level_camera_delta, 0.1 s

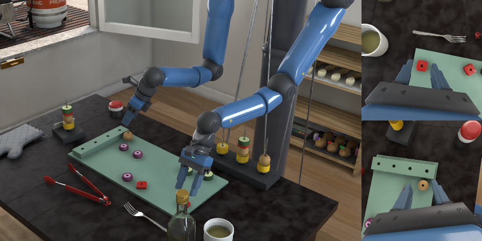R -180 884 1606, -43 88 17, 36 0 93, 50. L 41 914 1204, -29 88 -36, -78 0 63, 47. Base. Camera 993, 1 48 88, 100 -2 0

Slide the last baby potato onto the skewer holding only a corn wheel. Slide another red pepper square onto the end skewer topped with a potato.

R496527502500506500500 L497501500500500500500 B500500500
